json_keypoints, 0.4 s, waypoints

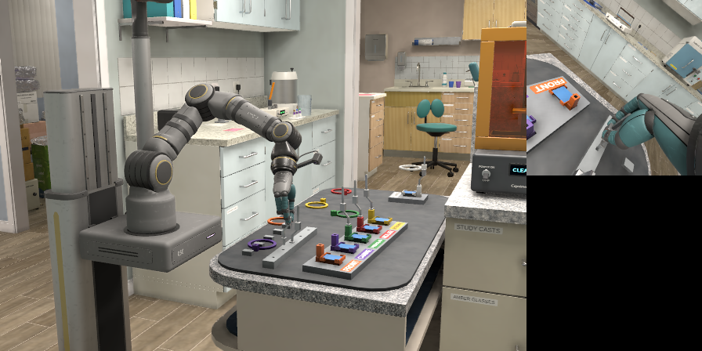R 459 3 106, 18 1 -98, 3 -100 -1, 1, tips 13 30 104, 14 51 105, 5 37 57. Base. Camera 970 -1258 481, -41 89 -19, 91 41 -1
{"arm": {"points": [438.2, 1.7, 224.2, 458.9, 13.7, 106.2, 459.6, -7.6, 106.0], "thumb": [13.0, 29.9, 104.0], "index": [13.8, 50.6, 105.0], "middle": [5.5, 37.0, 56.9]}, "base": [0.0, 0.0, 0.000]}

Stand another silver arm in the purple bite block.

{"arm": {"points": [442.9, -4.8, 230.0, 461.1, 14.8, 112.6, 464.5, -4.9, 111.5], "thumb": [14.1, 40.0, 100.9], "index": [15.1, 41.1, 101.9], "middle": [5.5, 37.0, 54.4]}, "base": [0.1, 0.1, 0.000]}
